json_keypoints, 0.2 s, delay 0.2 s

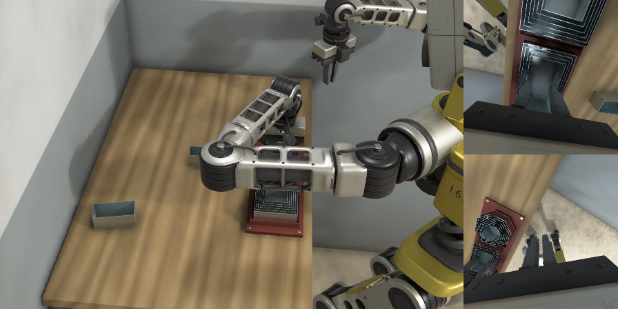R 448 -50 153, 0 0 -100, 0 -100 0, 9. L 359 190 57, 0 0 -100, 66 75 0, 33. Base. Camera -443 925 1065, 59 -43 -68, -58 -81 1
{"right": {"points": [448.0, -50.2, 273.2, 448.1, -35.4, 153.3, 448.3, -64.0, 153.1]}, "left": {"points": [359.2, 190.6, 177.3, 376.9, 210.5, 57.3, 341.8, 170.3, 57.3]}, "base": [0.0, 0.0, 0.000]}

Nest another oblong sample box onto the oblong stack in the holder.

{"right": {"points": [448.0, -50.3, 273.3, 448.1, -35.1, 153.3, 448.2, -64.4, 153.2]}, "left": {"points": [358.9, 190.6, 174.3, 370.7, 203.3, 54.3, 347.9, 177.3, 54.3]}}
